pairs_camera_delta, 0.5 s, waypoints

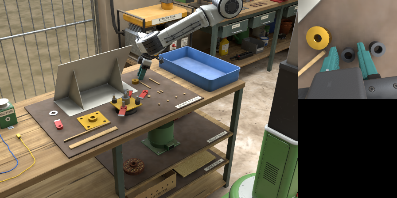R -50 -138 1983, -33 84 43, -14 -49 86, 36. Base. Camera 903, -1 -87 -50

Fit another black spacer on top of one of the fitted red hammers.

position x=+0 y=-5 z=-3 rotation rx=+0.1 ry=+0.0 rz=+0.0 grip=-23
